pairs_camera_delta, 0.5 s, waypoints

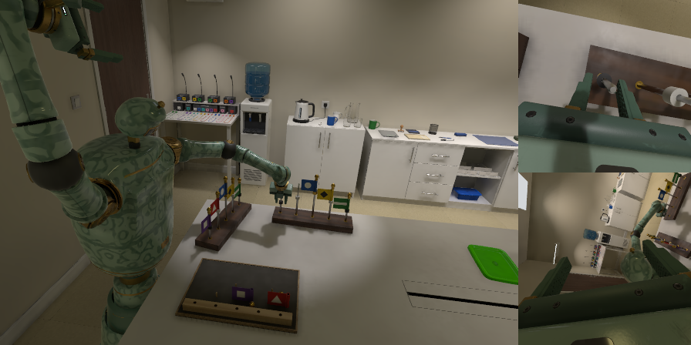R -334 -305 686, 43 -15 89, 36 93 -2, 110. L 115 149 1644, 5 68 73, 98 11 -17, 37. Base. Camera 901, 3 -92 -40

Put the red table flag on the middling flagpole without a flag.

R: position x=+0 y=+0 z=-1 | L: position x=-10 y=+39 z=-187 rotation rx=+0.8 ry=+17.1 rz=+6.3 | base forward=+0 left=+0 turn_left=+0.0
